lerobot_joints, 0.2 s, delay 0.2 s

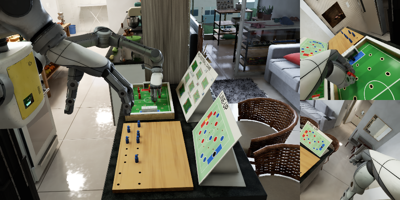R joints 10 117 16 112 106 -70 32, 519 -473 484, 0 0 -100, 100 0 0, 104, tips 9 -10 133, 25 112 135, 7 113 135, -11 113 131. L joints 69 68 -81 75 134 -66 -88, 632 393 63, 0 0 -100, 7 100 0, 7, tips 16 -38 134, 26 -61 136, 7 -61 136, -11 -46 62. Torso joints 920. Base. Camera 642 -943 730, -2 89 -45, 100 0 -5
{"right_j1.pos": 10.5, "right_j2.pos": 116.8, "right_j3.pos": 15.9, "right_j4.pos": 112.4, "right_j5.pos": 106.4, "right_j6.pos": -70.0, "right_j7.pos": 32.3, "right_grip.pos": 100, "right_thumb_x.pos": 8.8, "right_thumb_y.pos": -10.0, "right_thumb_z.pos": 133.1, "right_index_x.pos": 24.9, "right_index_y.pos": 112.2, "right_index_z.pos": 134.9, "right_middle_x.pos": 6.5, "right_middle_y.pos": 112.7, "right_middle_z.pos": 135.3, "right_ring_x.pos": -11.4, "right_ring_y.pos": 113.1, "right_ring_z.pos": 131.3, "left_j1.pos": 68.8, "left_j2.pos": 68.2, "left_j3.pos": -81.4, "left_j4.pos": 75.3, "left_j5.pos": 134.4, "left_j6.pos": -66.2, "left_j7.pos": -87.9, "left_grip.pos": 7, "left_thumb_x.pos": 16.5, "left_thumb_y.pos": -38.0, "left_thumb_z.pos": 134.3, "left_index_x.pos": 25.8, "left_index_y.pos": -61.0, "left_index_z.pos": 136.0, "left_middle_x.pos": 6.8, "left_middle_y.pos": -61.0, "left_middle_z.pos": 135.6, "left_ring_x.pos": -10.6, "left_ring_y.pos": -45.9, "left_ring_z.pos": 62.1, "t1.pos": 919.5, "forward.pos": 0.0, "left.pos": 0.0, "turn_left.pos": 0.0}

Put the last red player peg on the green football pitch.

{"right_j1.pos": 10.5, "right_j2.pos": 116.8, "right_j3.pos": 15.9, "right_j4.pos": 112.4, "right_j5.pos": 106.4, "right_j6.pos": -70.0, "right_j7.pos": 32.3, "right_grip.pos": 100, "right_thumb_x.pos": 8.8, "right_thumb_y.pos": -9.9, "right_thumb_z.pos": 133.1, "right_index_x.pos": 24.9, "right_index_y.pos": 112.2, "right_index_z.pos": 134.9, "right_middle_x.pos": 6.5, "right_middle_y.pos": 112.7, "right_middle_z.pos": 135.4, "right_ring_x.pos": -11.4, "right_ring_y.pos": 113.0, "right_ring_z.pos": 131.4, "left_j1.pos": 68.5, "left_j2.pos": 67.9, "left_j3.pos": -81.3, "left_j4.pos": 75.1, "left_j5.pos": 134.3, "left_j6.pos": -66.1, "left_j7.pos": -88.1, "left_grip.pos": 0, "left_thumb_x.pos": 15.5, "left_thumb_y.pos": -45.0, "left_thumb_z.pos": 132.3, "left_index_x.pos": 24.7, "left_index_y.pos": -56.0, "left_index_z.pos": 134.1, "left_middle_x.pos": 6.6, "left_middle_y.pos": -58.8, "left_middle_z.pos": 134.4, "left_ring_x.pos": -10.6, "left_ring_y.pos": -45.8, "left_ring_z.pos": 62.4, "t1.pos": 919.5, "forward.pos": 0.0, "left.pos": -0.1, "turn_left.pos": 0.0}
